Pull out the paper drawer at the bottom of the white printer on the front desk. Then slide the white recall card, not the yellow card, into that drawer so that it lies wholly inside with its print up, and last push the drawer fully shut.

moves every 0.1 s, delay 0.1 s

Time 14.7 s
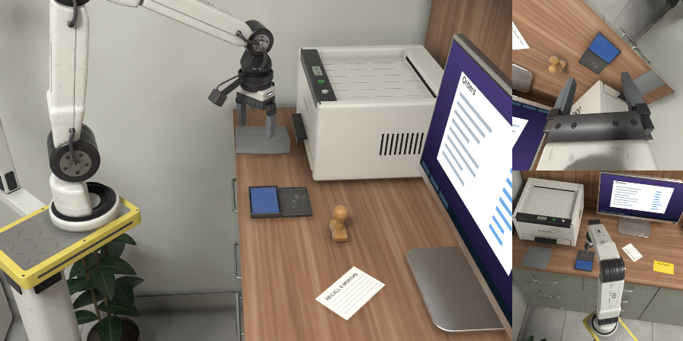C534 R505646502500600500425500566068

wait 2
R501501502501499500500
R502503506502498499500
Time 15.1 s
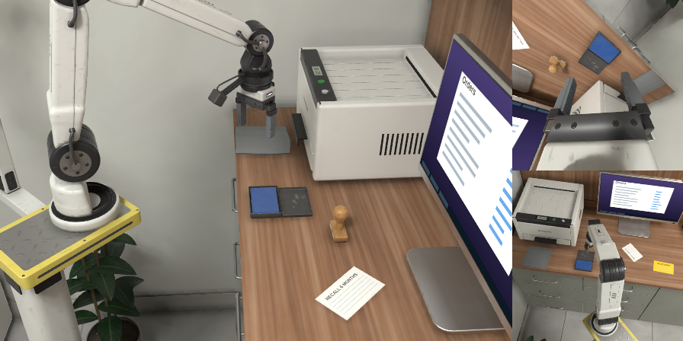C534 R505646502500600500425500566068

R504505510503497498500
R505507514503495497500
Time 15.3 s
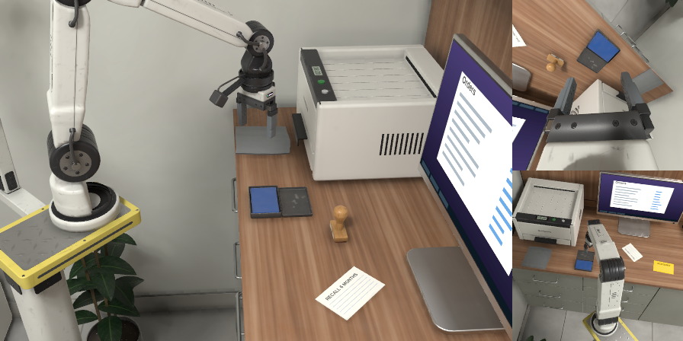C534 R506647504501600502424500565068

R506508518504494496500
R507510521506493495500
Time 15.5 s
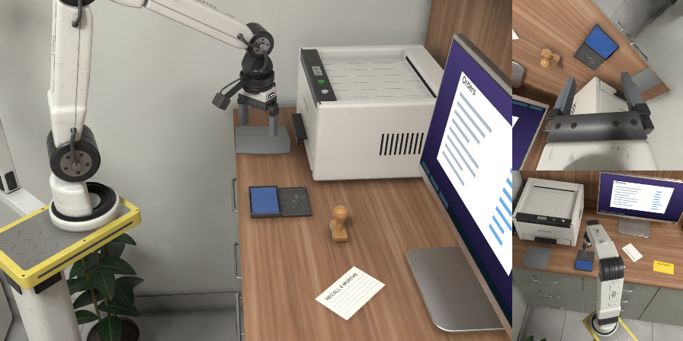C534 R507649507503600504421500561068

R508511524507492494500
R509512528507491493500
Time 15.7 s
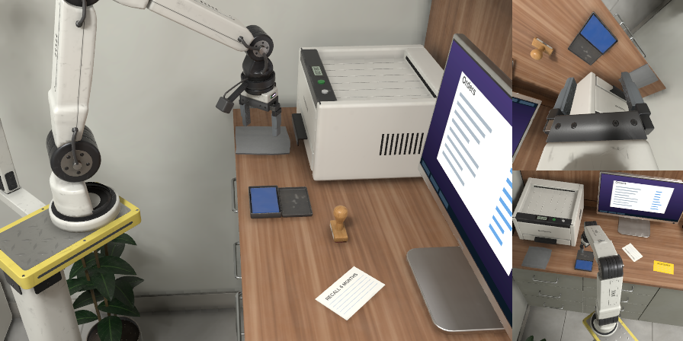C534 R509651511507599509418500557068

R509513531507491492500
R509514533507490491500
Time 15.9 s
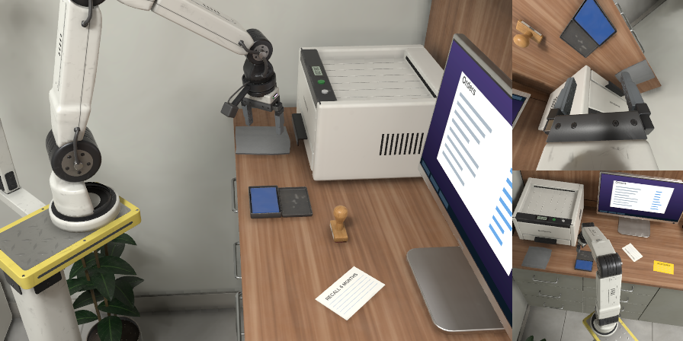C534 R511653518511598515414502552068

R509514534508490490500
R509514535508490489500
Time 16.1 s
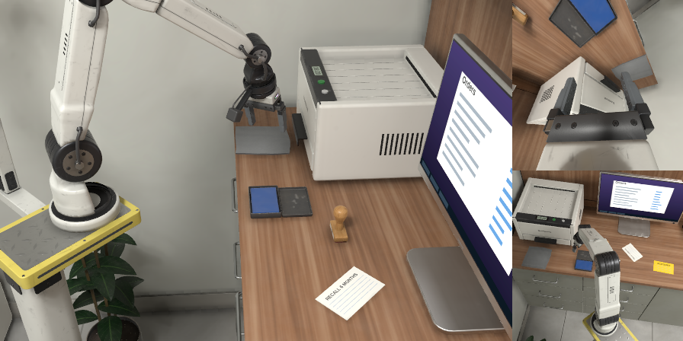C534 R512657525516596521411505545068

R508514536507491488500
R508514536507491487500
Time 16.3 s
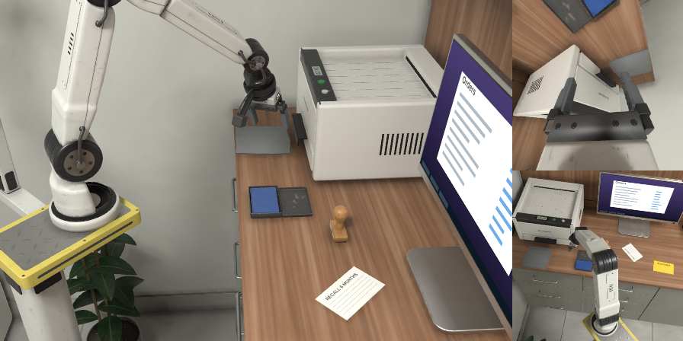C534 R514660532522594528409510540068

R507514535506491486500
R506513533505492485500
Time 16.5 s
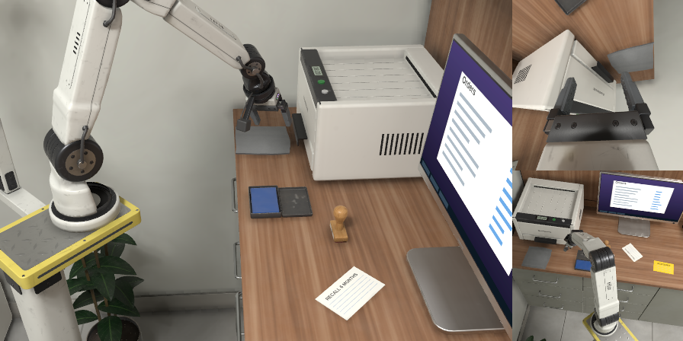C534 R516663540529590534408517534068

R505513531504493484500
R505513528502494484500
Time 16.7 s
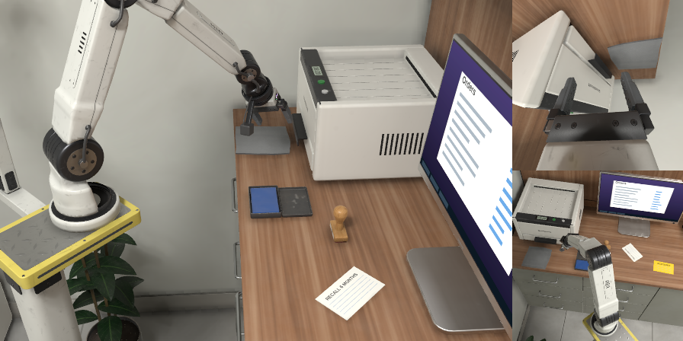C534 R517665547537585538408526530068

R504513526501495484500
R503512523500495484500
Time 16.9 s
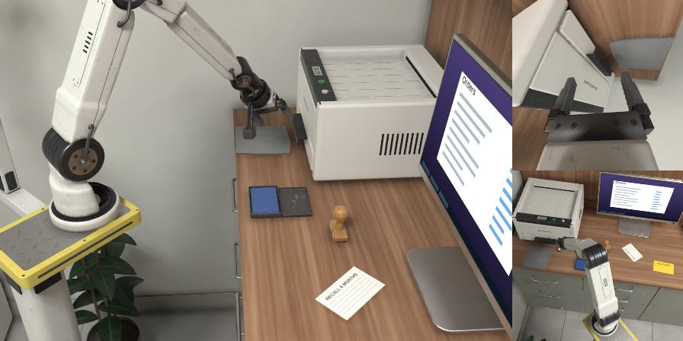C534 R518668552545580541411537526068

R501511520499496483500
R500510517497498483500
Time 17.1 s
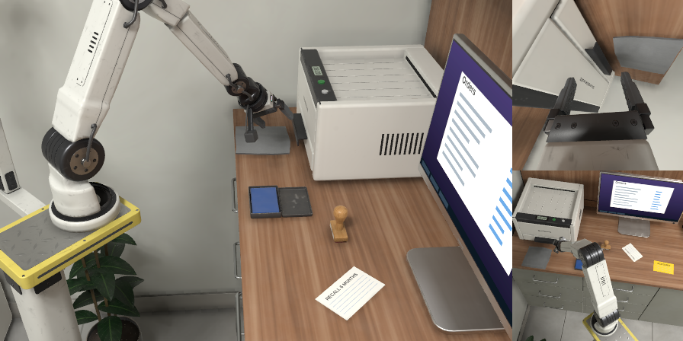C534 R519671557552574543415547523068

R500510513495499484500
R499510510494499484500
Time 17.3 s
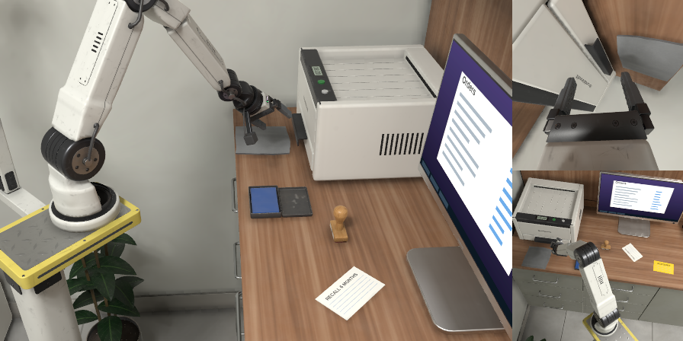C534 R518673560560568541421557521068

R498509507494499484500
R497508504494499485500
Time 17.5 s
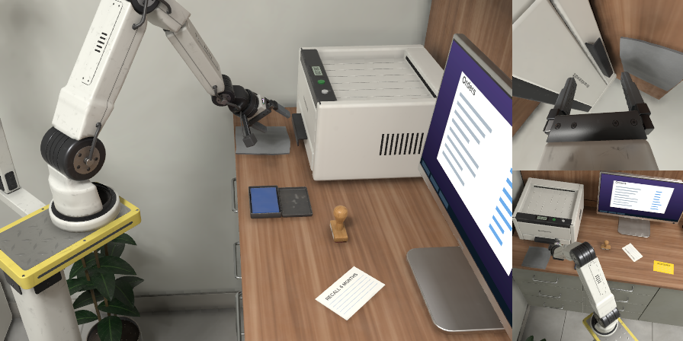C534 R518675562568562539428567518068

R497507502493500486500
R496506501492501487500
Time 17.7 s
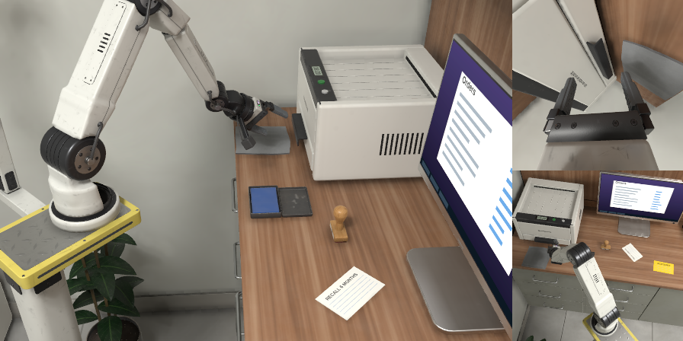C534 R518677563574556537436575514068

R496505499492501488500
R495504498492501489500
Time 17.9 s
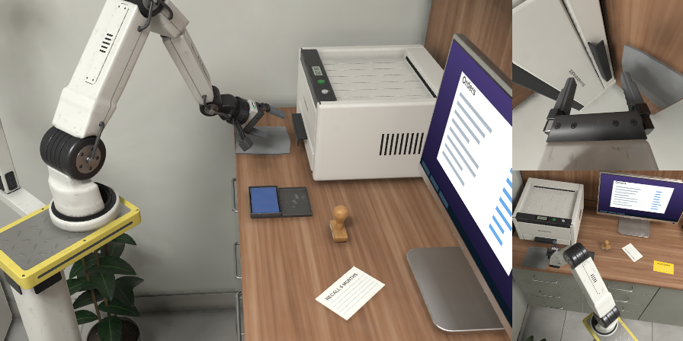C534 R517678563579551533443582510068

R495504498493501490500
R496503498493501491500
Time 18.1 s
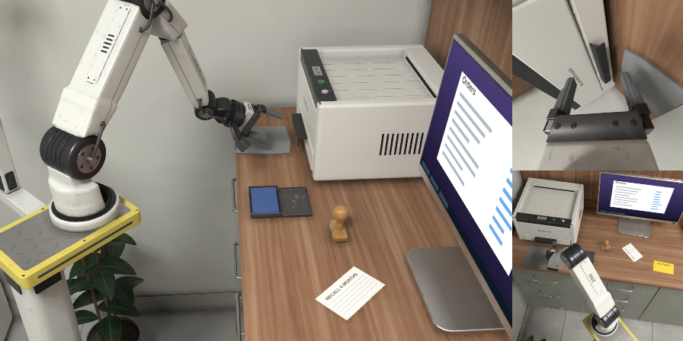C534 R516679562583547529450586505068

R496502497494501493500
R497501497495501494500
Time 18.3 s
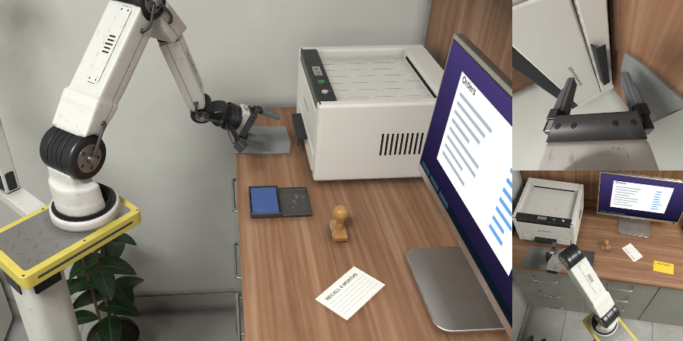C534 R515679562586543527455589501068

R497501498496501495500
R498501499497501497500
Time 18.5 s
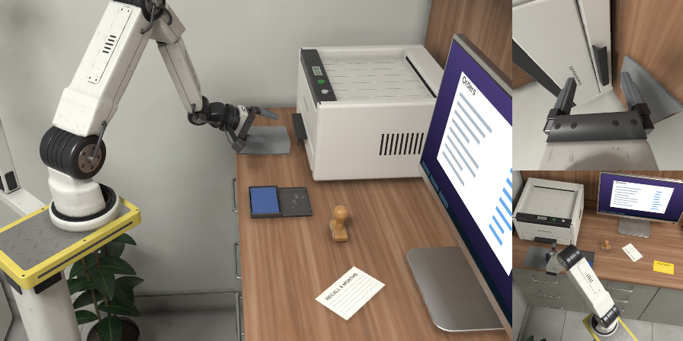C534 R514679561588540525459591499068

hold
R500500500
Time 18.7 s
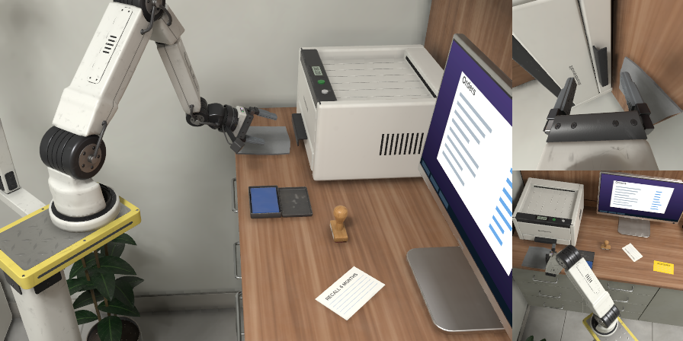C534 R514680561589539523461592497068

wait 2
R502502505500501499478
R506506511499502498500
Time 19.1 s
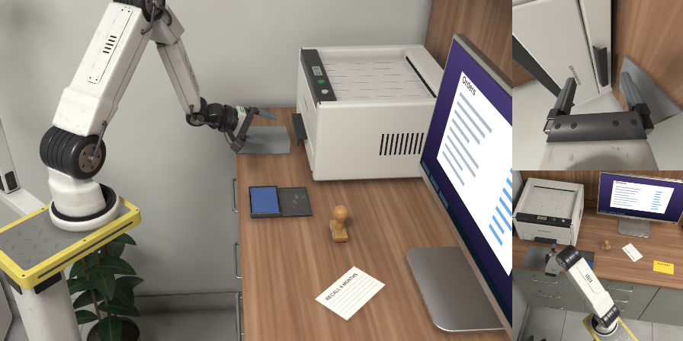C534 R514680561589539523461592498068

R511511520499504496500
R515515528498505495500
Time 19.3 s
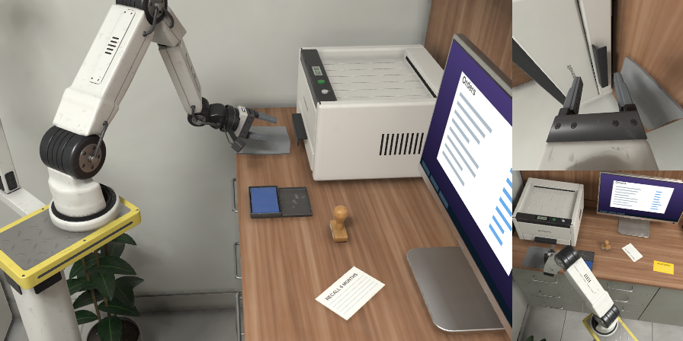C534 R516681564590537521462593498046

R518518533498506494500
R521518532498507494500
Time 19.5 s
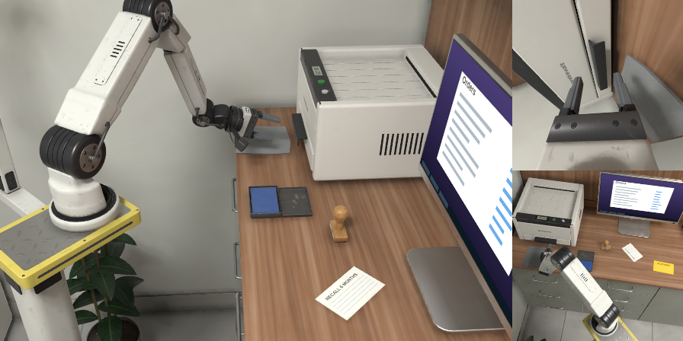C534 R519685571593534517466594498046

R524515527498507494500
R525510520498506495500
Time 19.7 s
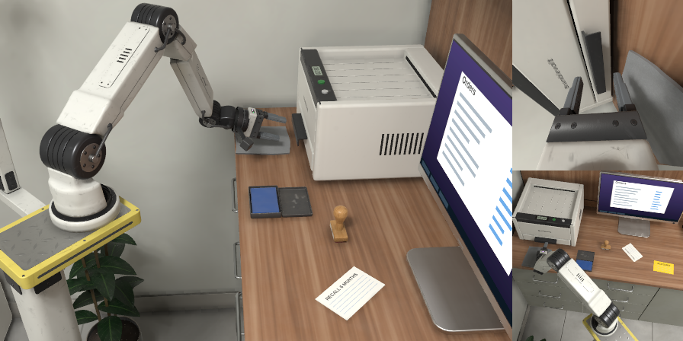C534 R524688577595530511470595498046

R524506511499504497500
R520503505
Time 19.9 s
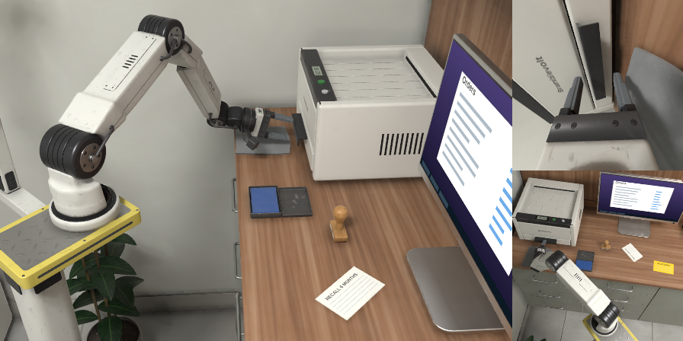C534 R529690581596527507473596498046

R515502501
R509501500
